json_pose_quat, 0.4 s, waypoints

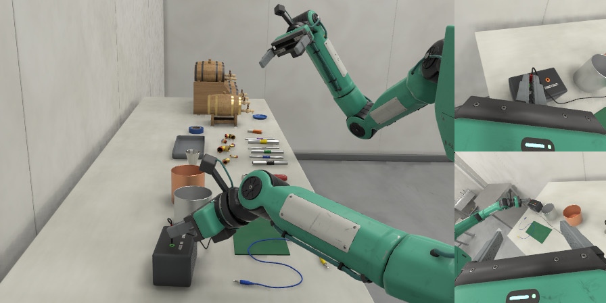R 483 -401 1232, 46 80 -39, 70 -59 -39, 110. L 732 115 957, 74 -43 -52, -50 -87 0, 6. Camera 668 927 1360, -3 -96 -29, -100 3 2
{"right": {"position": [0.483, -0.401, 1.232], "rotation": [0.376, -0.794, -0.251, -0.408], "gripper": 0.110}, "left": {"position": [0.732, 0.115, 0.957], "rotation": [0.128, 0.841, -0.224, 0.475], "gripper": 0.006}}

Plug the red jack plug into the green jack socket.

{"right": {"position": [0.484, -0.401, 1.232], "rotation": [0.375, -0.794, -0.251, -0.408]}, "left": {"position": [0.733, 0.115, 0.949], "rotation": [0.130, 0.840, -0.226, 0.475], "gripper": 0.000}}
